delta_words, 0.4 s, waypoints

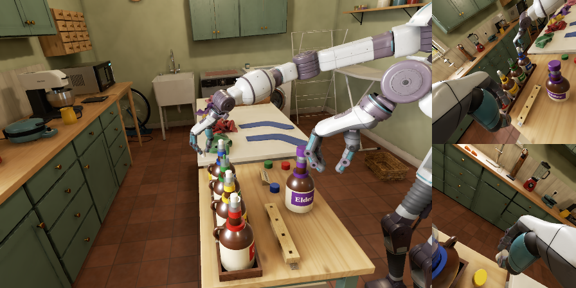R -103 528 1082, 0 100 0, -100 0 -6, 11, tips 22 41 153, 34 71 154, 9 75 154. L 273 348 570, 0 100 0, 89 0 -45, 23, tips 21 -36 153, 34 -79 154, 9 -80 154. Camera 664, -3 42 91, 100 8 0

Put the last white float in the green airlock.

R right 20 up 110 near 126 tipaway 0 close 11t500504499i499498500m500498499 L up 1 tipaway 0 open 1t500500499i500500500m500500500
